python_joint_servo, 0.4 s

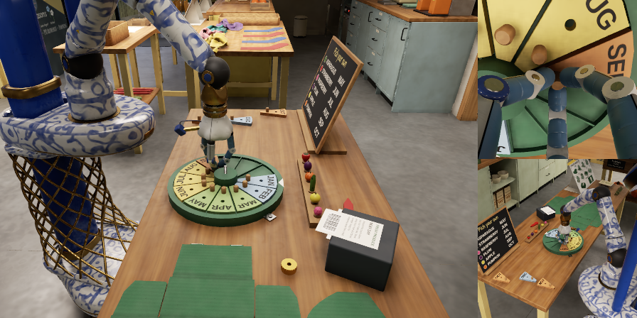R joints 27 39 17 100 -13 46 -98, 518 -106 47, -3 3 -100, -8 100 3, 7, tips 0 -11 146, 10 6 146, -10 6 146. Torso joints 504. Base. Camera 824 -860 527, -26 83 -50, 95 30 0
arm.servo_j([0.465, 0.672, 0.302, 1.742, -0.233, 0.800, -1.711])
arm.gripper.move(0.007)
arm.move_thumb(0.000, -0.011, 0.146)
arm.move_index(0.010, 0.006, 0.146)
arm.move_middle(-0.010, 0.006, 0.146)
torso.move(0.504)
base.move(0.000, 0.000, 0.000)

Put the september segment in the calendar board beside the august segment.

arm.servo_j([0.461, 0.668, 0.300, 1.745, -0.235, 0.800, -1.706])
arm.gripper.move(0.009)
arm.move_thumb(0.000, -0.013, 0.146)
arm.move_index(0.011, 0.006, 0.146)
arm.move_middle(-0.011, 0.007, 0.146)
